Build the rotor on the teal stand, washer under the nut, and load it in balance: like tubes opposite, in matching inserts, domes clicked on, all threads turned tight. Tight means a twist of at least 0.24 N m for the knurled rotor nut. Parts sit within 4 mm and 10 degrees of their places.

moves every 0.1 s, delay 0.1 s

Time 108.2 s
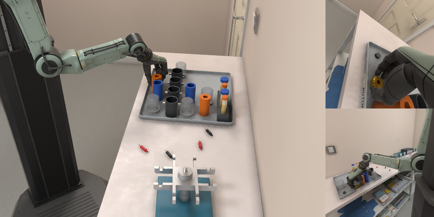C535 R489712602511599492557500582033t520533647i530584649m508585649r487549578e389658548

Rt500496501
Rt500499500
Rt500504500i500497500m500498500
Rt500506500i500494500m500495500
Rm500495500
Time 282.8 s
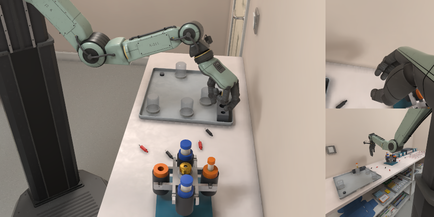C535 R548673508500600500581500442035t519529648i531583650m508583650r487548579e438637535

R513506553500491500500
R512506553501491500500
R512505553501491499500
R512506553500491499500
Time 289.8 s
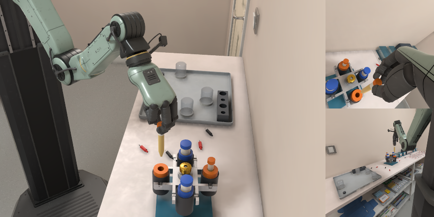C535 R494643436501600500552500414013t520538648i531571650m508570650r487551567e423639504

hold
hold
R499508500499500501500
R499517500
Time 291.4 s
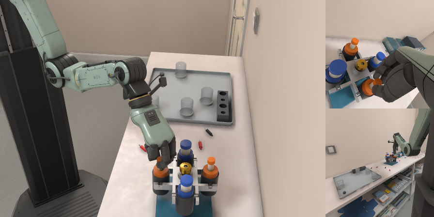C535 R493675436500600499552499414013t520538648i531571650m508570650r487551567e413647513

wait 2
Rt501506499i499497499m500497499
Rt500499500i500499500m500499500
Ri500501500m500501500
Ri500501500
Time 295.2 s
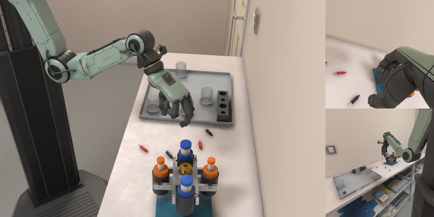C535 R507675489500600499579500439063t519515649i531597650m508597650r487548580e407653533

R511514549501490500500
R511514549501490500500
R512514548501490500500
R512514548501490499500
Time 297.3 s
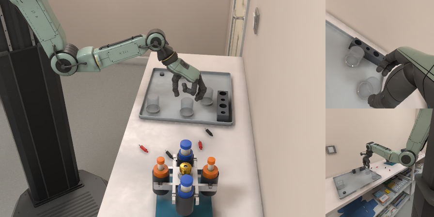C535 R521695547500600500597500475063t519515649i531597650m508597650r487548580e407654546

R499511500
hold
hold
R500500500
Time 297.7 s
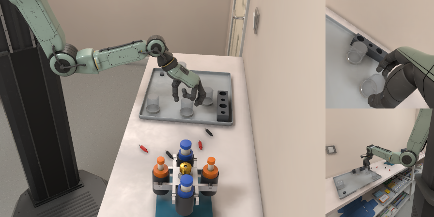C535 R521700547500600500597500475063t519515649i531597650m508597650r487548580e406654546

Rt500503500i500498500m500498500
Rt500506500i500495500m500495500
Ri500495500m500495500
Rt500505500i500495500m500495500
Rt500504500i500495500m500495500
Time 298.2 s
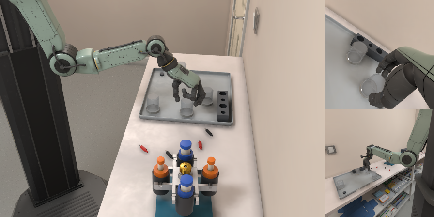C535 R521700547500600500597500475053t519520649i531592650m508592650r487548580e406654546

Rt500504500i500495500m500495500
Rt500504500i500494500m500494500
Rt500501500i500499500m500499500
Rt501517497i499493498m500492497r500500498
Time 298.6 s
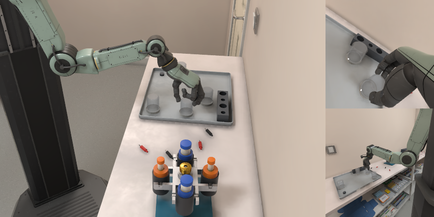C535 R521700547500600500597500475047t519521649i531587650m508588651r487548580e406654546

Rt503534491i498485496m500485494r500500496
R500498500t505545484i498478494m499479492
R500488498r500500496
R500476495t504544485i498477494m499477492r500500497
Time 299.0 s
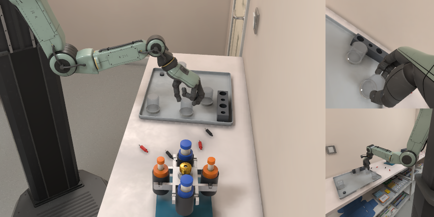C535 R521700547500600500597500475043t520525648i531586650m508587650r487548576e406654546

R499464487500502500500r500500497
R498458478500504500500r500501497
R498458468500505500500
R498463461500507501500t505544484r500501497
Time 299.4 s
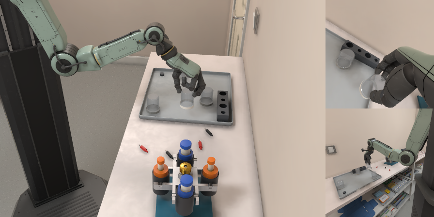C535 R520684540501600500596499471043t519525649i532586650m508587650r487549572e408654544

R498468456500508501500
R498472453500508500500r500501497
R497476451500508500500
R496479450500509501500
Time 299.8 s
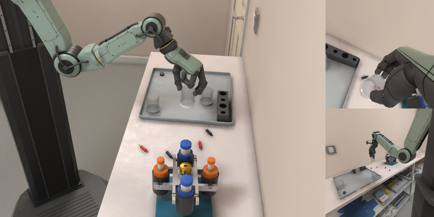C535 R519670521500600501592500460042t519525648i532586650m508587650r487550568e413652540

R497481449499509501500r500502499
R497482448499509500500
R497484448499509500500
R497486448499509500500
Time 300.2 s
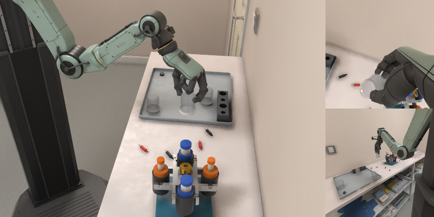C535 R517661495500600501585500447042t519525648i532586650m508587650r487552567e419648530

R496487448500509500500
R496487448500509500500
R497488447499509500500
R497489447499510500500
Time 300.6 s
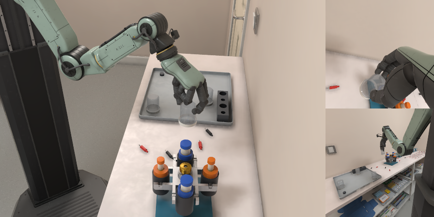C535 R515656472500600501577501436042t519525648i532586650m508587650r487552567e424644520

R497488448499510500500
R496488448499509500500
R496488448499509500500t506544484i496477493
R497488447499509500500
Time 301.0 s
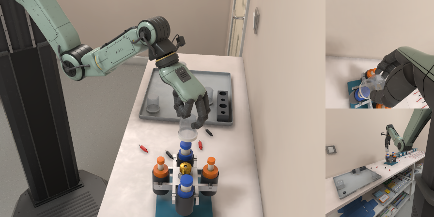C535 R514652451500600501568501427042t519525648i532586650m508587650r487552567e428639512

R497490447499509500500
R496494448499509500500
R497503451499509499500
R497511457499508499500
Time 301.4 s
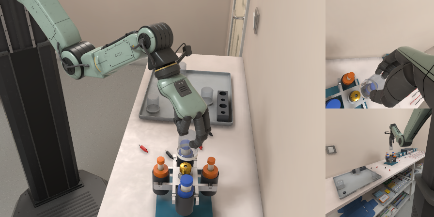C535 R512649426500600501556501417043t520525649i530586650m507587650r487552567e432629498

R498518472499505500500
R499520487
R500514497499501499500
hold
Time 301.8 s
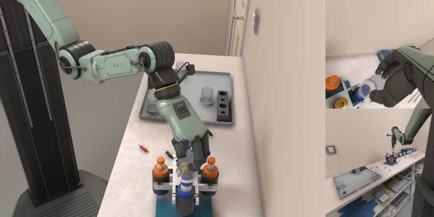C535 R511656417500600501552501414043t520525649i530586650m507587650r487552567e431627495

hold
hold
R500508501t505550480i498473492m500475490
R500517501t506553477i497471491m500473489
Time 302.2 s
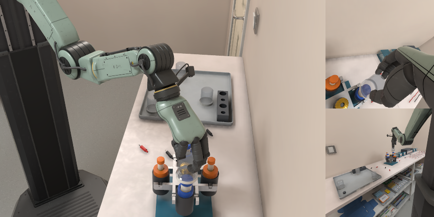C535 R511656417500600500551500414043t520525649i530586650m507587650r487552567e431628495

R500526501500500501500t506554476
R500529500
R500527500m499472489
R500521500
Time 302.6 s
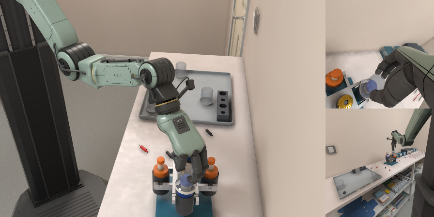C535 R511668418499600500551501414042t520525648i530586650m508587650r487552567e430630497

R499517500
R499515501
R499520501
R498526500
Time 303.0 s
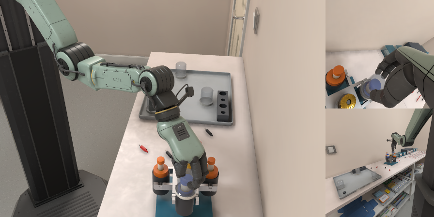C535 R512672418500600499552499414042t520526648i530587650m508587650r487552567e429630497

R497530499
R499529501
R499529502
R499529502
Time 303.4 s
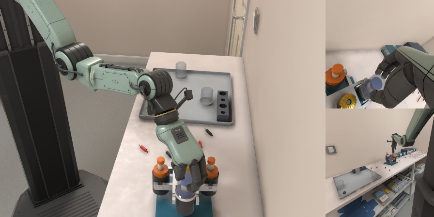C535 R511674417502600498551498414042t519524648i530585649m508586649r487552567e429631498

hold
hold
R499522501
R499516502
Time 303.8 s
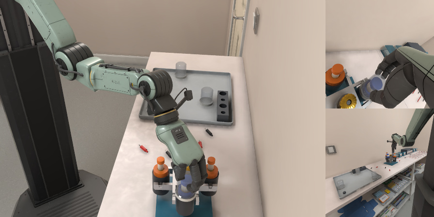C535 R511674417502600498551498414042t519524648i530585649m508586649r487552567e429631498

R499510501
R499504502
R500498502
R500494502
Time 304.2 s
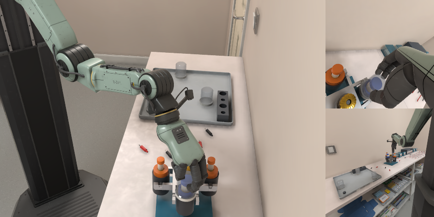C535 R511674417500600499551499414042t519524648i530585649m508586649r487552567e428632498

R500494502
R500495502
hold
hold
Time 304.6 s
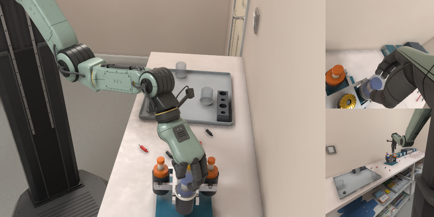C535 R511673417500600499551499414042t519524648i530585649m508586649r487552567e429631498

hold
R500500501t505543486i498478494m499479493
R500502501t501515497i499493498m500492498
R499502501t500499500i500501500m501500500
Rm500501500
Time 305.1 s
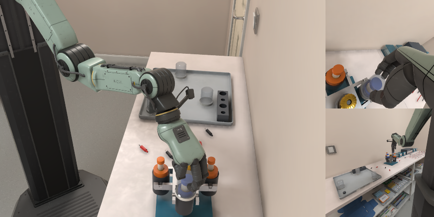C535 R511673417500600499551500414045t519522648i530586649m508587649r487552567e429631498

Ri500501500m500501500
R500500501501500500500t500501500i500501500m500501500
Rt500499499i500503500m500503500
R501497501t500494499i500507500m500507500r500498503
R501488502t501491500i500510500m500511500r500497507
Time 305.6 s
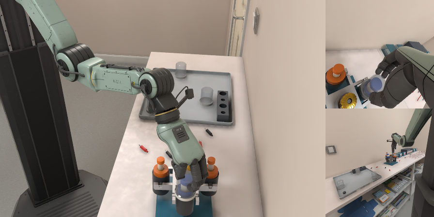C535 R511673418500600500551500414049t519521648i531588650m508589650r487552567e429631498

R501478506500499500500t501494501i500508500m500508500r500497508
R504475518500496500500t500498501i500504500m500503500r500498507
R506479532500494500500t500501500i500500501m500499500r500499505
R508490543500493501500i500499500m500498500r500500504
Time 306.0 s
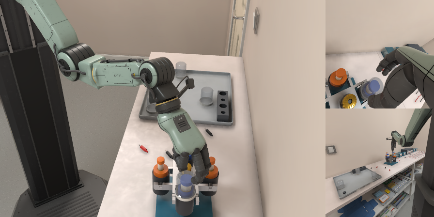C535 R513664423500600500555500416066t519514649i531598650m508599650r487548577e429632501

R510501549500492501500t500501500i500499500
R511508551501492500500
R511511551501491500500
R510512551501491500500
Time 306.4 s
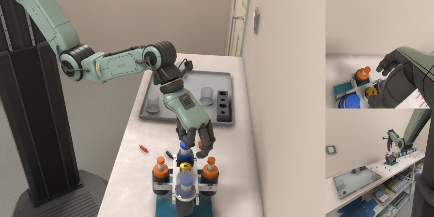C535 R517665445500600500564500423063t519515648i531597650m508597650r487548580e427639511

R510511551501492500500
R510511551500492500500
R510511551500491501500
R510511551501491500500
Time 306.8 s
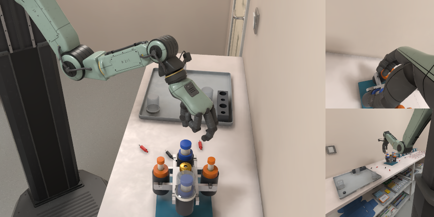C535 R522669465500600500573500431063t519515648i531597650m508597650r487548580e425643519

R511511551501491500500
R510512551501491500500
R510511550501492500500
R510511551500492500500
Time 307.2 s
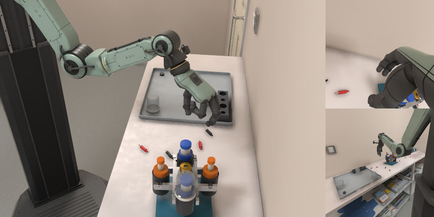C535 R527675490500600500582500443063t519515648i531597650m508597650r487548580e423646530

R510510551500491500500
R510511551501491500500
R510511551501492500500
R510511551501492500500
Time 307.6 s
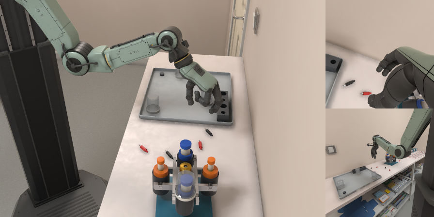C535 R532680513499600500589501454063t519515648i531597650m508597650r487548580e422647537

R510511551501491499500
R511511551500491499500
R510511551500491500500
R510510550501491500500
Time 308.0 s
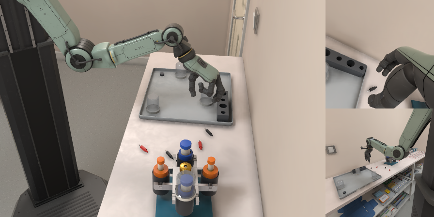C535 R536684532500600499594500465063t519515648i531597650m508597650r487548580e423647542

R510511550501492500500
R511510550501492499500
R509509546501492499500
R507507537500494500500
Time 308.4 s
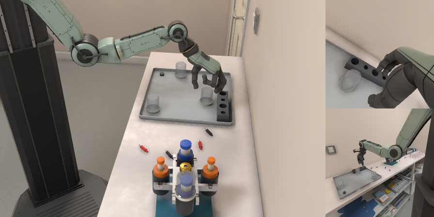C535 R542689557500600500598500479063t519515648i531597650m508597650r487548580e427645550

R505505526500496500500
R502503513
R500501503501499499500
hold
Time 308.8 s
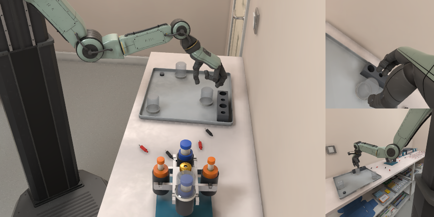C535 R544691567499600499599501484063t519515648i531597650m508597650r487548580e429644553

hold
R500508499
R501517499
R500521499
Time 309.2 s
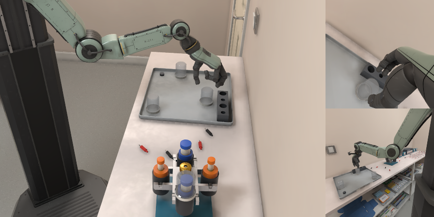C535 R544694567500600500599500484063t519515648i531597650m508597650r487548580e429644553

R500519499
R500512499
R500504500
hold
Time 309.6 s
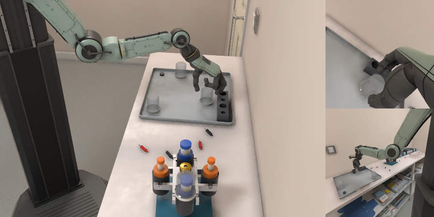C535 R544700566500600500599500484063t519515648i531597650m508597650r487548580e428644553

hold
Rt500502500i500498500m500499500
Rt500505500i500495500m500495500
hold
Rt500504500i500495500m500495500
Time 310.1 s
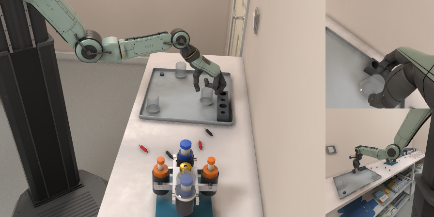C535 R544700567500600500599500484056t520519649i531593650m508593650r487548580e428644553

Rt500504500i500495500m500495500
Ri500495500m500495500
Rt500504500i500495500m500496500
Rt500499500i500501500m500499500
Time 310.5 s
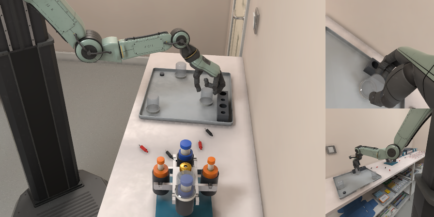C535 R544700567500600500599500484048t520521649i531588650m508588650r487548580e428644553

Rt501516498i499493499m500494499r500500499
Rt503533492i499485497m500486496r500500496
R499498500t504545485i498478494m500479492
R499488498t504542485i498478494r500500496
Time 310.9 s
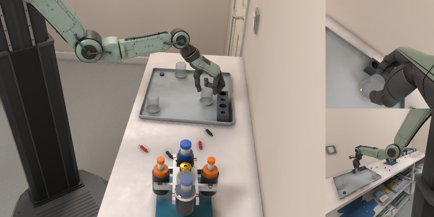C535 R544700567500600500599500484044t520524648i531587650m508588650r487549577e428644553

R499477496500501500500t504544485i497475494m499476492r500500497
R497467488500502500500r500500497
R495460479500503500500r500501497
R493461470500505501500
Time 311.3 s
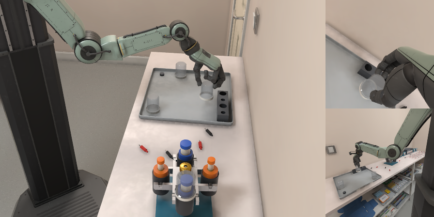C535 R542687561501600500598499481043t519524649i531586650m508587650r487549572e427645551

R491465463500507501500t506545484i497477493r500501497
R489471459500507501500
R489475456500508500500r500501497
R488479453500508500500
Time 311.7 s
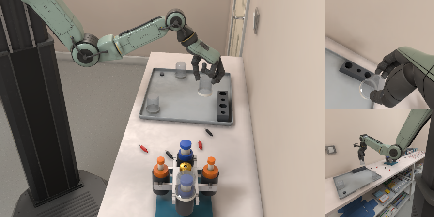C535 R538675547500600501596500472043t519524649i531586650m508587650r487550570e427645547

R488482452500508501500
R488484451499509501500r500501499
R488486451499509501500
R487488451500509501500
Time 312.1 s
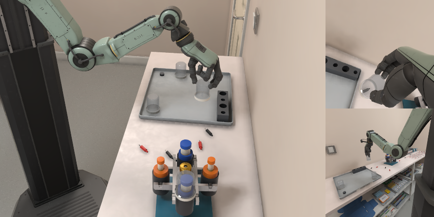C535 R533667526500600501592500460043t519524649i531586650m508587650r487551568e426646541

R487488451500509500500
R487489451499509500500
R487490451499508500500
R487490451499508501500
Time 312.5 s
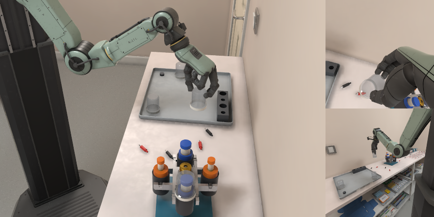C535 R526661501500600501585500447043t519524649i531586650m508587650r487551567e425646532

R488491451499509501500t507545484
R488490451500509500500
R487490451500509500500
R487490451499509500500
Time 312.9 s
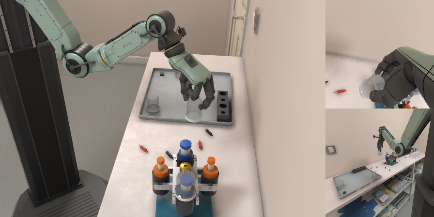C535 R521658482500600501578501437043t520524649i531586650m508586650r487551567e425644526

R487491451499509500500
R488491453499508500500
R489492457500508500500
R492496467500506500500
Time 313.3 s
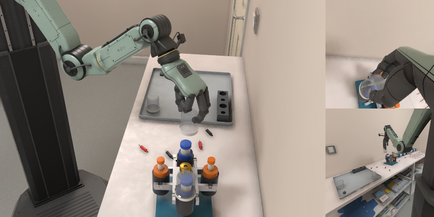C535 R514653459500600501568501427043t520524649i531586650m508586650r487551567e427640515

R494501479499504501500
R497502491
hold
R500500500
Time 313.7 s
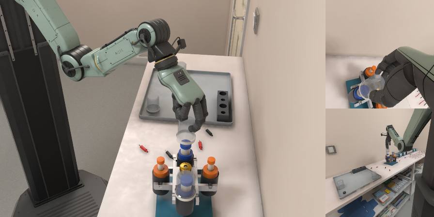C535 R513654453499600501565501424043t520524649i531586650m508586650r487551567e427639512

R500500500
R500501500t507550480i496474492m499475490
R500508500500500499500t508554477i496471491m499473489
R501516501t508555476i497471490
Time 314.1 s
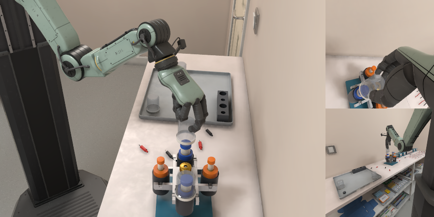C535 R513655453500600500565500424043t521524649i530586650m506586650r487551567e426640513

R501525501t507555476i497470490
R500531500t506555476
R500531500
R500525500
